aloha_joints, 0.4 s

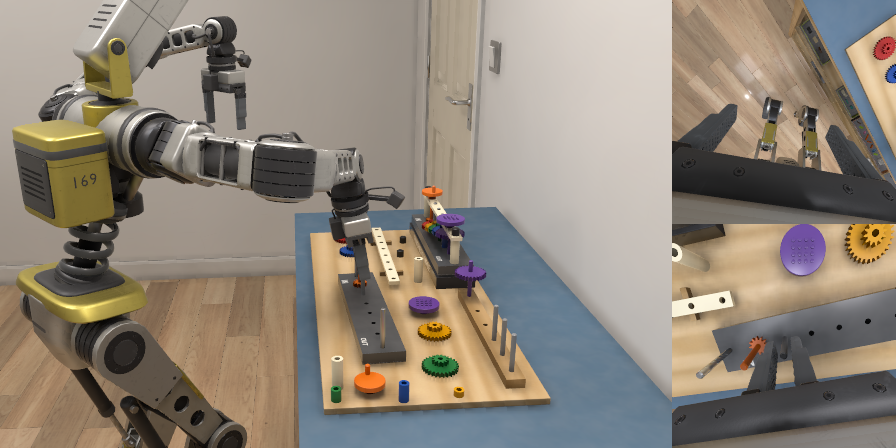R joints 55 100 -67 130 -103 74 72, 305 -410 84, 13 -10 -99, -61 -79 0, 18. L joints 114 35 -86 104 -67 102 -108, 387 116 290, 0 0 -100, 0 -100 0, 110. Torso joints 376. Base. Camera -598 -1260 610, 66 67 -33, 71 -70 -1
[1.985, 0.612, -1.505, 1.817, -1.162, 1.774, -1.882, 1.00, 0.961, 1.741, -1.174, 2.267, -1.794, 1.297, 1.256, 0.17, 0.376, 0.000, 0.000, 0.000]

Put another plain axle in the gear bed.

[1.985, 0.612, -1.505, 1.816, -1.162, 1.774, -1.882, 1.00, 1.023, 1.768, -1.070, 2.273, -1.676, 1.417, 1.209, 0.17, 0.376, 0.000, 0.000, 0.000]
